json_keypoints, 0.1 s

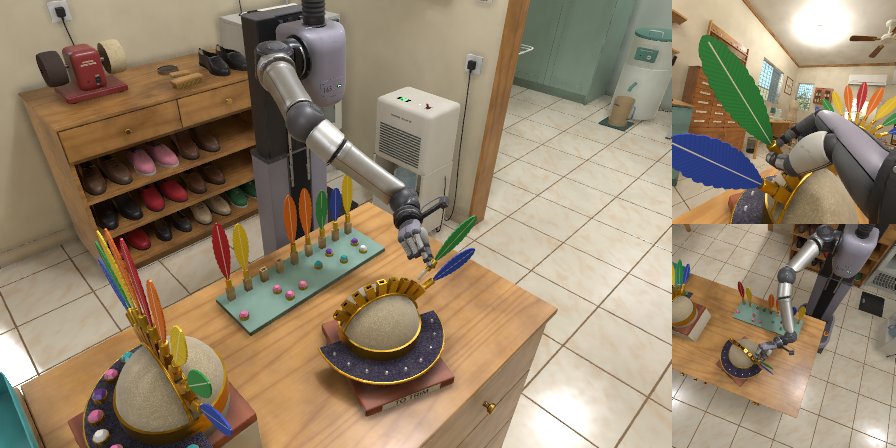R 708 -254 198, 82 -22 -52, 17 -78 60, 4, tips 13 26 104, 14 48 105, 6 38 53, -9 36 47. Base. Camera 1141 -894 839, -61 54 -58, 67 74 -1
{"arm": {"points": [609.6, -227.4, 260.9, 706.3, -245.1, 191.1, 710.3, -263.6, 205.3], "thumb": [13.2, 26.4, 104.0], "index": [13.8, 47.8, 105.2], "middle": [5.6, 37.7, 53.0], "ring": [-8.5, 35.9, 47.1]}, "base": [0.0, 0.0, 0.000]}

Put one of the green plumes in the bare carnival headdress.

{"arm": {"points": [608.8, -235.2, 257.7, 706.4, -251.9, 189.2, 709.7, -267.9, 200.7], "thumb": [14.6, 37.5, 100.9], "index": [15.4, 37.0, 101.1], "middle": [5.5, 37.2, 53.6], "ring": [-8.5, 35.5, 47.4]}}
